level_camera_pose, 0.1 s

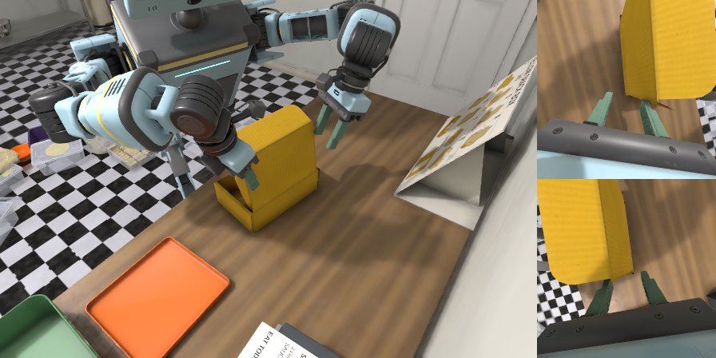R -68 464 498, 23 94 25, 72 1 -70, 49. L 112 464 624, -32 94 -12, -40 -2 92, 48. Base. Camera 642, -3 69 73, 100 4 0
R483616374523594525572501430049 L528616406468594488460498592048 B500500500

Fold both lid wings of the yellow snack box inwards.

R484616375523594525572501430048 L527616406468594488460498592048
